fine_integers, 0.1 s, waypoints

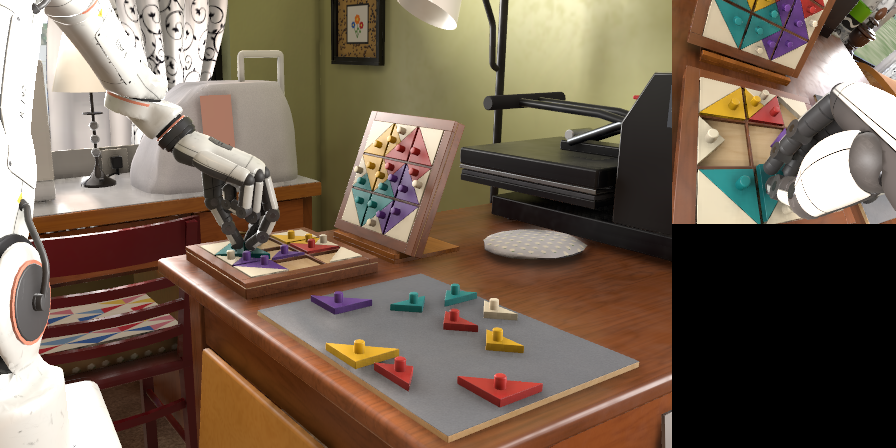R 467 434 57, 9 -2 -100, 90 -43 9, 0, tips 22 55 176, 34 74 178, 9 79 178, -14 61 80, -31 60 72. Camera 89 -664 371, 44 87 -24, 89 -45 0
46715,43361,5730,26015,16360,1033,0,2154,5531,17629,3372,7398,17792,870,7908,17756,-1427,6101,7953,-3128,5982,7215

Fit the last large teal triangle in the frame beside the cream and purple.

46182,43491,5654,25988,16348,1027,0,2237,6426,17365,3253,6957,17619,841,7395,17499,-1480,6085,7887,-3025,5878,7279
